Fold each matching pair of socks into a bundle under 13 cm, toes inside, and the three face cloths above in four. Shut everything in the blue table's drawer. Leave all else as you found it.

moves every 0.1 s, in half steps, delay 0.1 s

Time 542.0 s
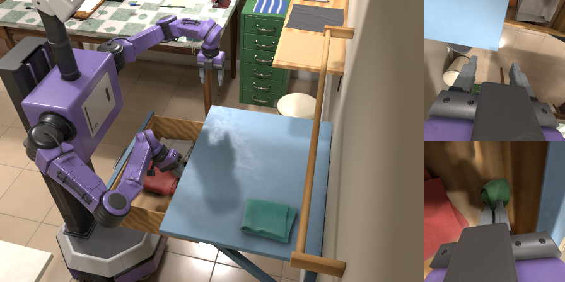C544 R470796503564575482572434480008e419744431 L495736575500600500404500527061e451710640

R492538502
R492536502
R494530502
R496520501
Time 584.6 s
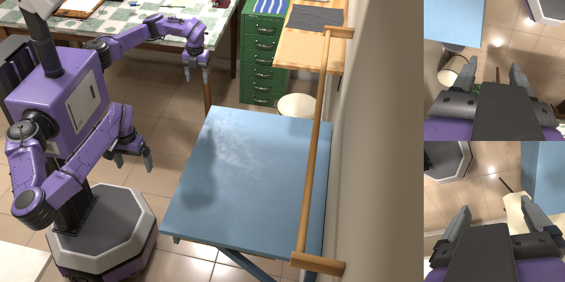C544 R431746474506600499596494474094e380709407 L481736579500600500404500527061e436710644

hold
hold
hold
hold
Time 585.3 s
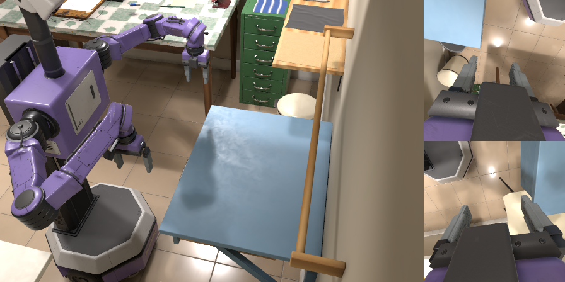C544 R430746474505600499596495474094e380709407 L481736579500600500404500527061e436710644

done
